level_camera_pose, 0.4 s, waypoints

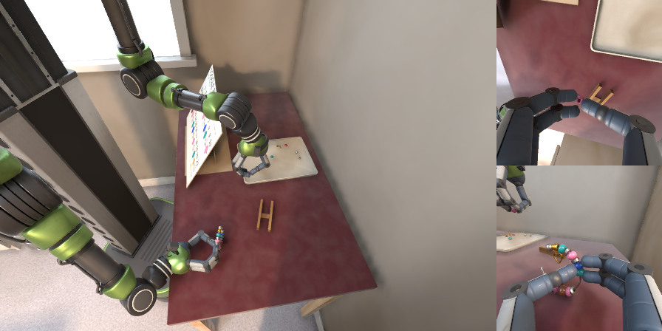R -71 674 249, 96 -4 29, 27 -19 -94, 5, tips 0 -11 128, 12 11 130, -12 10 130. L 17 605 463, -11 97 -23, 97 16 21, 2, tips 0 11 129, 12 -11 131, -12 -6 130. Base. Camera 732, 2 77 64, 100 -2 0
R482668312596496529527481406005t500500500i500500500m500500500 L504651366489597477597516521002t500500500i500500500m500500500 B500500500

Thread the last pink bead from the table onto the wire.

R482668312596496529527481406000t500503499i500495496m500496498 L491660341492596472600506493000t500498499i500505497
